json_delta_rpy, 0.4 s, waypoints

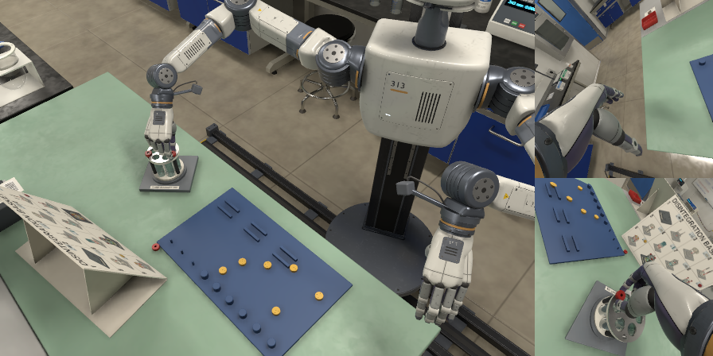R 348 -633 122, 1 0 -100, 97 25 1, 7, tips 14 31 125, 16 61 126, 7 45 70, -10 41 62, -22 41 56. L 608 112 230, 0 0 -100, -100 0 0, 96, tips 15 12 123, 21 -106 124, 4 -106 125, -13 -107 122, -28 -104 102. Base. Camera 1084 14 1008, -61 -28 -74, -37 93 -6

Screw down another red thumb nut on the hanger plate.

{"right": {"position": {"x": -0.3, "y": 0.9, "z": 0.2}, "rotation": {"roll": 0.3, "pitch": 0.7, "yaw": 0.0}, "grip": 0.12, "thumb": {"thumb_x": -6.3, "thumb_y": -2.4, "thumb_z": 0.1}, "index": {"index_x": 6.6, "index_y": 2.8, "index_z": -0.1}, "middle": {"middle_x": 0.0, "middle_y": -0.1, "middle_z": 0.0}, "little": {"little_x": 0.2, "little_y": 0.0, "little_z": 0.1}}, "left": {"position": {"x": -0.2, "y": 0.4, "z": 0.0}}}
